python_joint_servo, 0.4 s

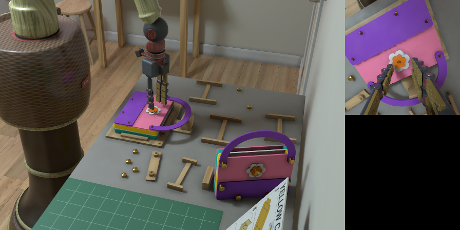R joints 4 19 47 96 0 19 20, 496 -30 98, -1 0 -100, 41 91 0, 41. Torso joints 357. Base. Camera 926 -1307 973, -23 79 -57, 96 28 0
arm.servo_j([0.066, 0.328, 0.815, 1.670, 0.003, 0.337, 0.354])
arm.gripper.move(0.041)
torso.move(0.357)
base.move(0.000, 0.000, 0.000)

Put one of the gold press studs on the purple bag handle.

arm.servo_j([-0.032, 0.460, 0.721, 1.486, 0.003, 0.485, 0.351])
arm.gripper.move(0.033)
